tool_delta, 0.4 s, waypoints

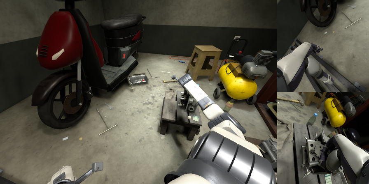R 373 548 692, 6 100 5, 80 -8 60, 0, tips 17 35 106, 19 55 107, 6 44 68, -10 40 61, -21 40 55. L -238 539 144, 0 100 0, 69 0 -72, 96, tips 15 12 123, 21 -106 124, 4 -106 125, -13 -107 122, -28 -104 102. Base. Camera 887, 0 59 81, 100 0 0

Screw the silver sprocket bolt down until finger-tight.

R499498499499500564501t501505497i501496497m500500496r500501496l500501498 L500500500 B500500500
